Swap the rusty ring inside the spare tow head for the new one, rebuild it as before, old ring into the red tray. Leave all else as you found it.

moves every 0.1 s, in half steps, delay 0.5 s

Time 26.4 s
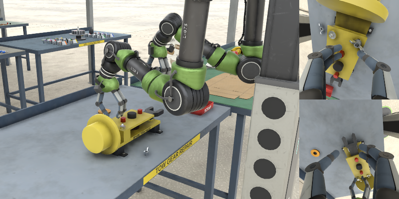C519 R508592585500600500566500425047t500467645i512532647m488532647e596573554 L467614535519598492410521539036t500528646i512475647m488475647e525573467

hold
L498498497t500498500
L484498488
L468498477
L469498458
L482498444
L511498443
L539498452
L555498480
L560498507
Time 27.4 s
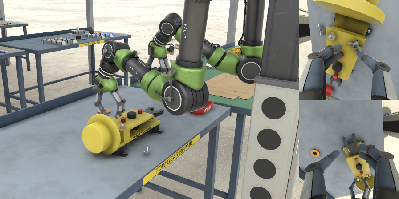C519 R508592585500600500566500425047t500467645i512532647m488532647e596573554 L464614533519598492410521539034t500526646i512475647m488475647e525573467

L544498537t500497499
L523498556t500496499
L490498559
L465498548
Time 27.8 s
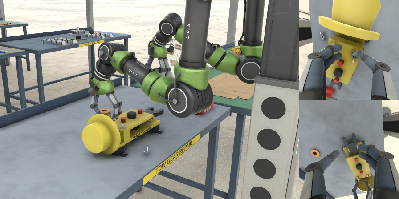C519 R508592585500600500566500425047t500467645i512532647m488532647e596573554 L465614525519598492410521539036t500528646i512475647m488475647e530574461

L448500523
L445500492t500504501
L459500464t500506501
L482498444t500506501
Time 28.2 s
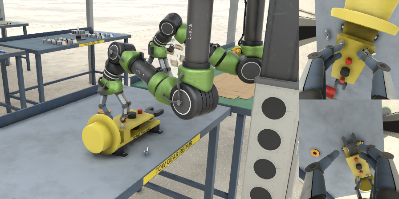C519 R508592585500600500566500425047t500467645i512532647m488532647e595573554 L471614529519598491410521538033t500525645i512475647m488475647e529574462

L515498441t500505501
L540498454
L557498483
L558498513t500498500
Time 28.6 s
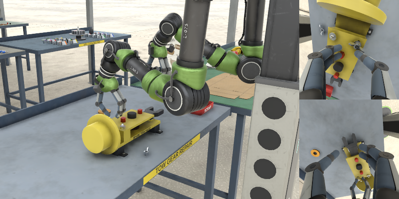C519 R508592585500600500566500425047t500467645i512532647m488532647e596573554 L464614533519598491410521539031t500523645i512475647m488475647e525573467

L542498541t500496500
L518500559t500495500
L485498559
L462498547t500498500
